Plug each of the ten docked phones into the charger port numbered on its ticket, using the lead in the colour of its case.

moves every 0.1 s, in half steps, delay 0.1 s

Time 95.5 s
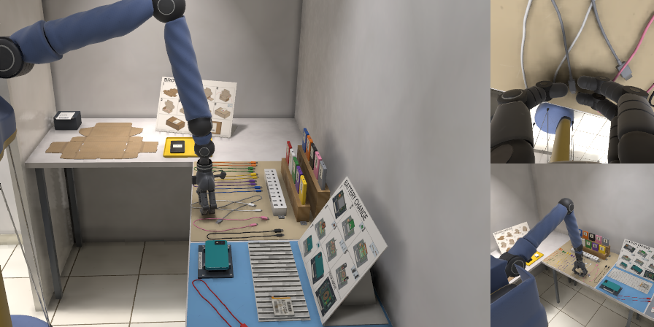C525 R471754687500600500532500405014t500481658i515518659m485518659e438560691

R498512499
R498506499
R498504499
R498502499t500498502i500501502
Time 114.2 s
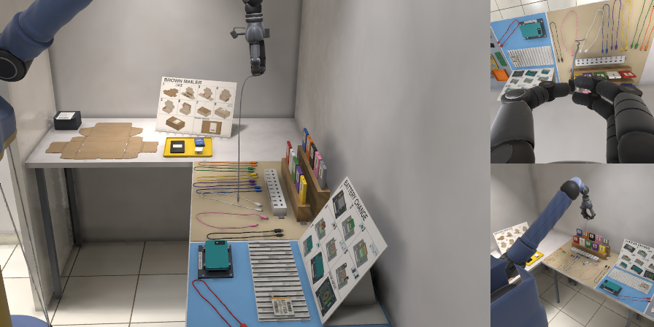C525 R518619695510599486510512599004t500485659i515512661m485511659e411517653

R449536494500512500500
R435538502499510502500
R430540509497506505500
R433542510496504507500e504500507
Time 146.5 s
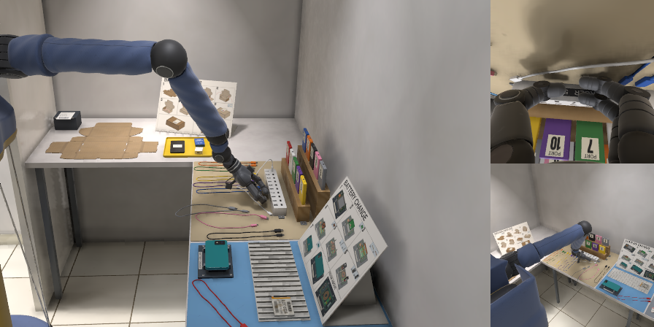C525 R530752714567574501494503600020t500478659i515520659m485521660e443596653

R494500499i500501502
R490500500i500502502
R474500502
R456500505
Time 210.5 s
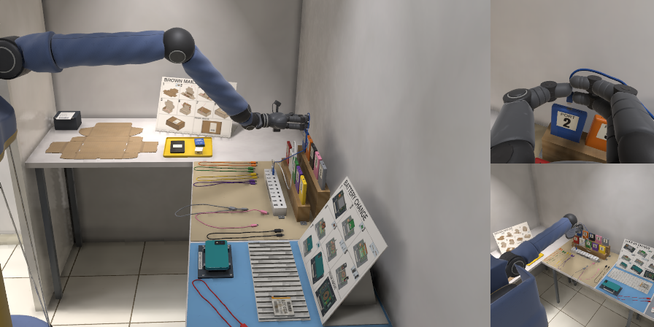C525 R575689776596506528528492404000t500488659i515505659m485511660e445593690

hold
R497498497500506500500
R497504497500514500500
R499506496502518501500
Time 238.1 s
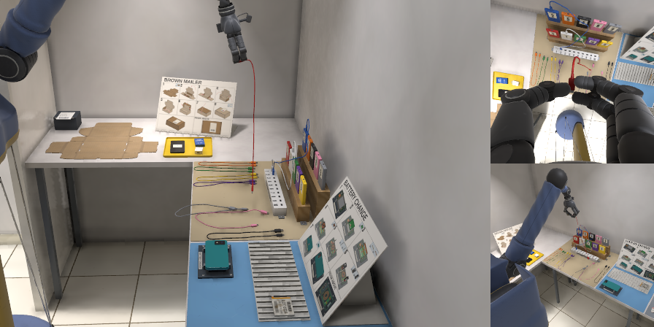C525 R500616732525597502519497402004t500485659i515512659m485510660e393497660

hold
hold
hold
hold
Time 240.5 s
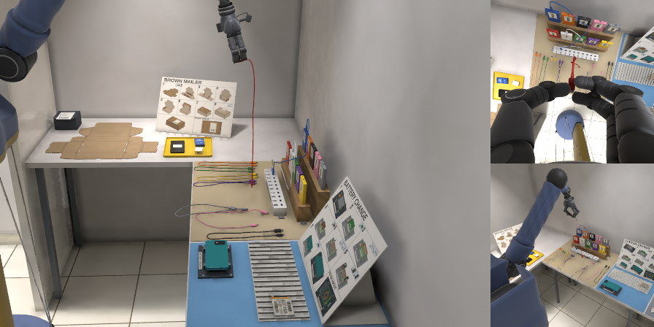C525 R500616732525597502519497402004t500485659i515512659m485510660e393497661

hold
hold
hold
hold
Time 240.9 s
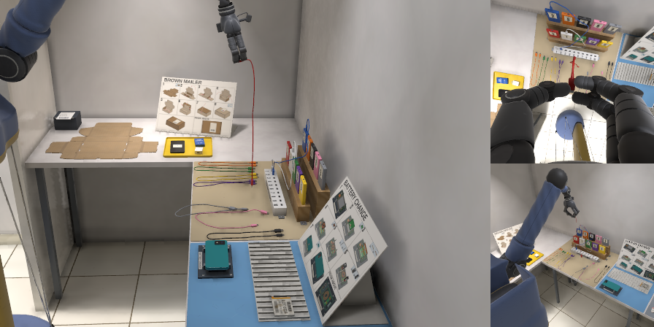C525 R500616732525597502519497402004t500485659i515512659m485510660e393497661

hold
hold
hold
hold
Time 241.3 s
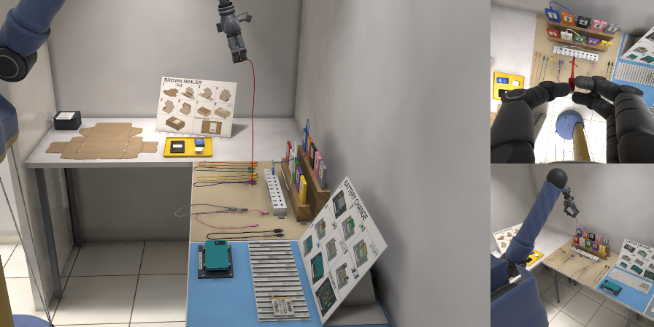C525 R500616732525597502519497402004t500485659i515512659m485510660e393497661

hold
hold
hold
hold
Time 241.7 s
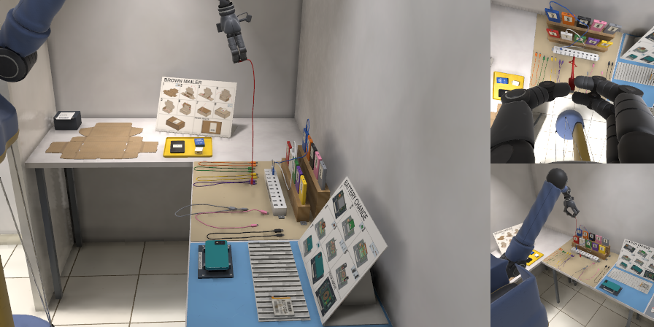C525 R500616732525597502519497402004t500485659i515512659m485510660e393497661

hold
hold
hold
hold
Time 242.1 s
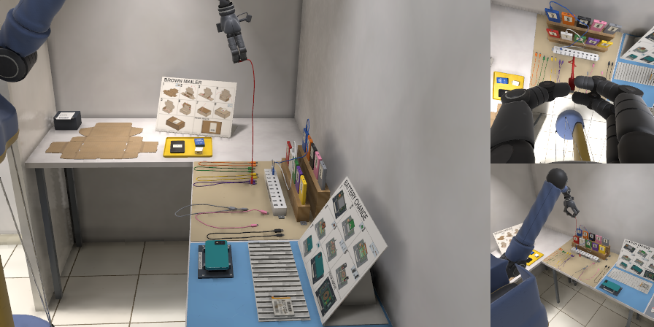C525 R500616732525597502519497402004t500485659i515512659m485510660e393497661

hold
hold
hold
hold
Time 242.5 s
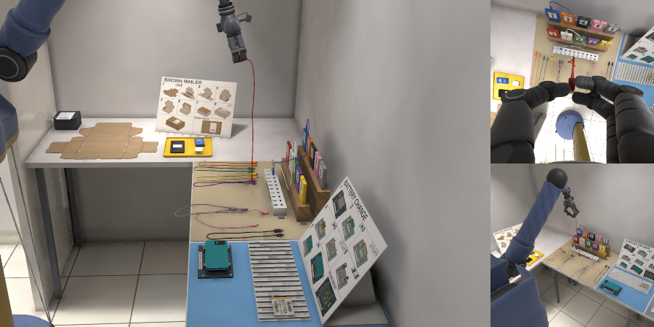C525 R500616732525597502519497402004t500485659i515512659m485510660e393497661

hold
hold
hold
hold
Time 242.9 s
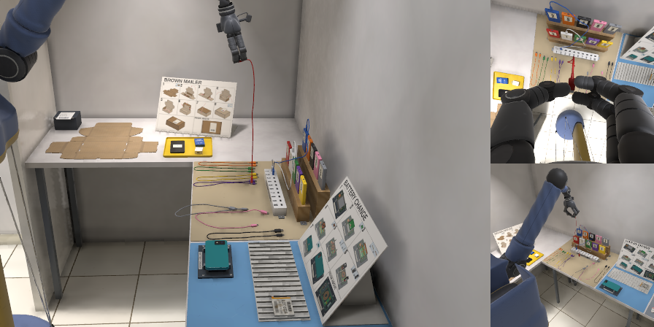C525 R500616732525597502519497402004t500485659i515512659m485510660e393497661

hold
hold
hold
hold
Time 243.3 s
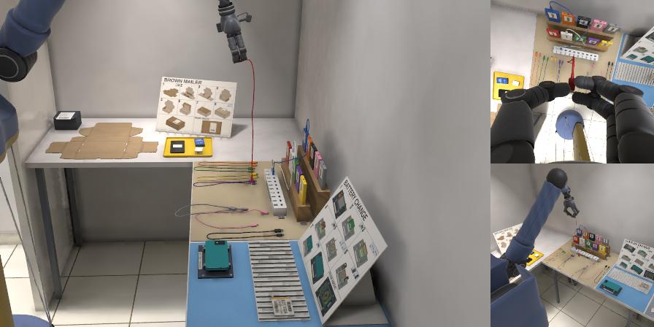C525 R500616732525597502519497402004t500485659i515512659m485510660e393497661

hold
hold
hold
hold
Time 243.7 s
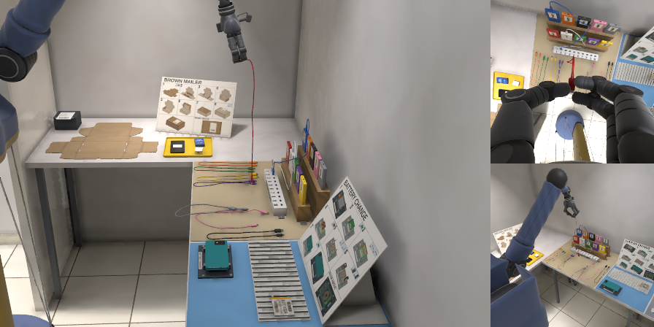C525 R500616732525597502519497402004t500485659i515512659m485510660e393497661

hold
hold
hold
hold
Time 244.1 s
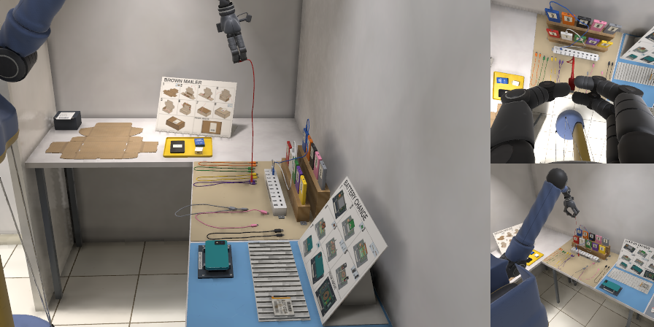C525 R500616732525597502519497402004t500485659i515512659m485510660e393497661

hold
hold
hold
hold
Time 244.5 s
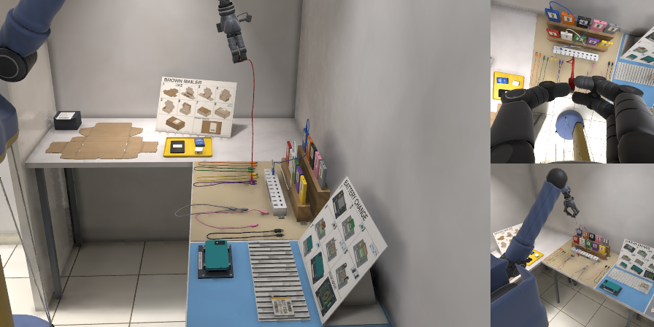C525 R500616732525597502519497402004t500485659i515512659m485510660e393497661

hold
R506498509508522490500e539540466
R515500519516544482500e565572437
R520502522520556483500e561568454
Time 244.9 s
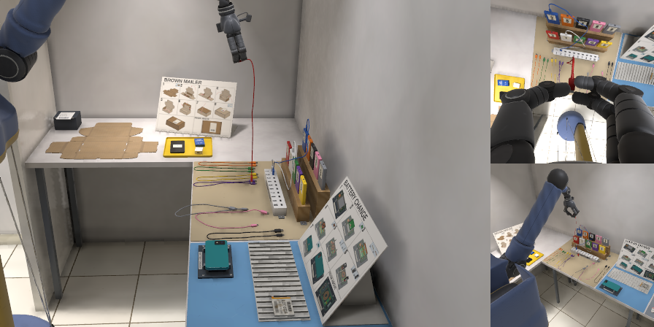C525 R501616733528596503513499401004t500485659i515512659m485510660e396499657

R523500525525564484500e548550486
R522498532528568487500
R520496532529568493500
R521494528531568499500
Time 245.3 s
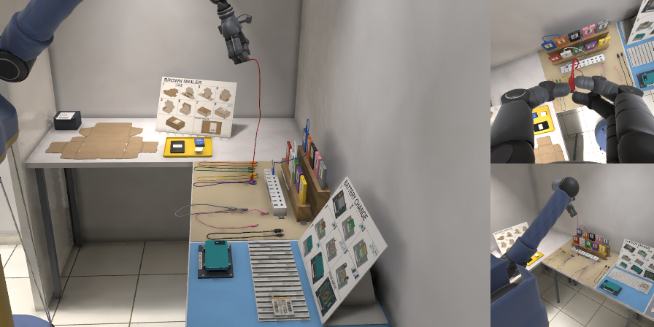C525 R507617739540592504468518407004t500485659i515512659m485511660e405510650

R524496521530568503500
R525498517529568507500
R525496517527568510500
R526496512528568512500e538536536
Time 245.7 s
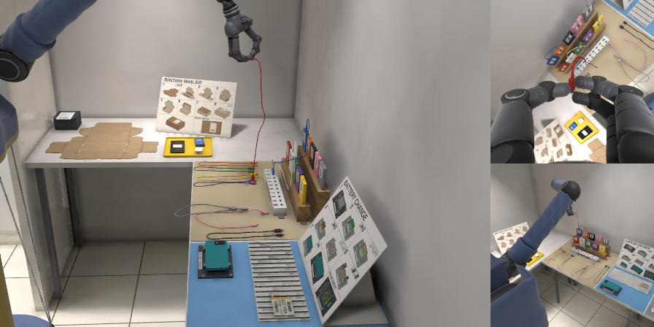C525 R512617744539592503426534441004t500485659i515512659m485511661e413518653

R525496508525568510500e532530540
R526494504523570509500
R527494500521572509500e528524549
R531496492518572508500e519510559
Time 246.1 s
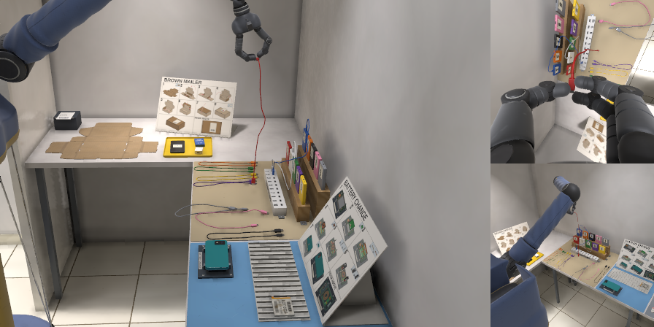C525 R518616747533594502406533493004t500485659i515512659m485511661e419524660

R531498491516572506500e512502565
R525498486514572505500e508500566
R522496482514572505500e506500560
R519496477515572503500e512506551
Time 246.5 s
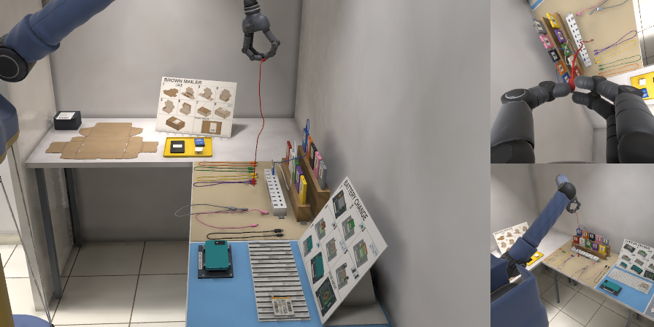C525 R525617745527596498416525548004t500485659i515512659m485511661e420523671

R518496471513572503500e509508545
R515498470513572503500e514516540
R511498470513568503500e513514538
R506500474509558502500e510512535
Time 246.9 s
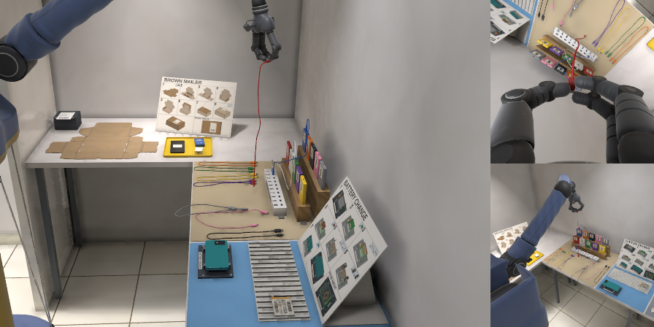C525 R530617740522597494454516587004t500485659i515512659m485511661e420523678

R503498479506546501500e507508535
R499496488504526501500e505508530
Re508510523
hold
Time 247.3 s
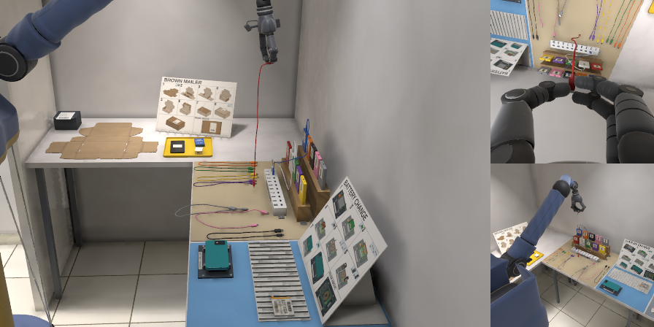C525 R532617736518598493486510598004t500485659i515512659m485511661e420522682

R497498497
hold
hold
hold
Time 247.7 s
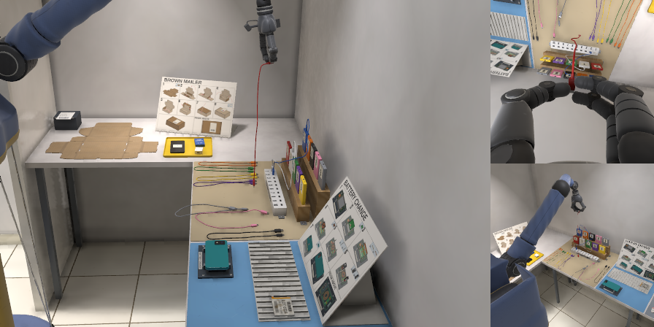C525 R532617736518598493486510598004t500485659i515512659m485511661e420522682

hold
R509500504500502500500
R521506511500504502500
R514524515499508504500
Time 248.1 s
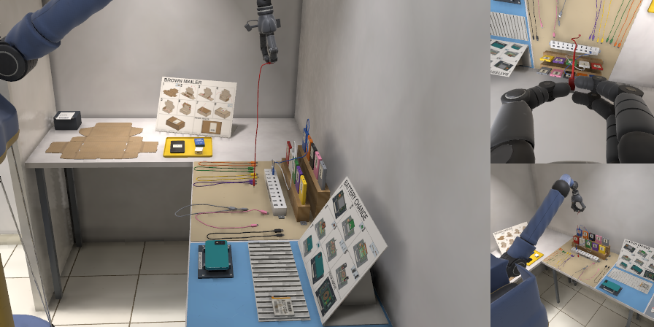C525 R532617737518598493486510599004t500485659i515512659m485511661e420523684

R495538514498510507500
R466544506500510508500
R440540500500510508500e506508490
R429536495500508508500e497496488
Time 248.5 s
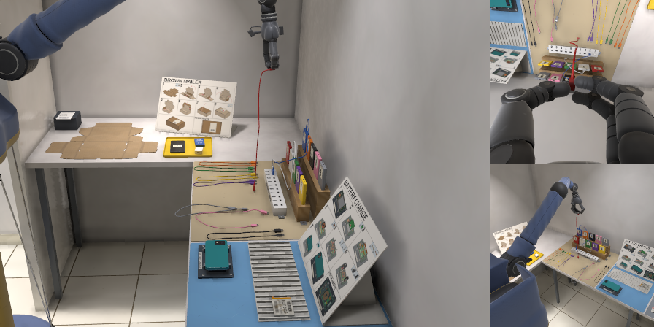C525 R532626740512599491492510599004t500485659i515512659m485511661e424528689

R430538499500506508500e503504489
R433544502500504508500e510516483
R437550503500502508500
R440552500500500508500
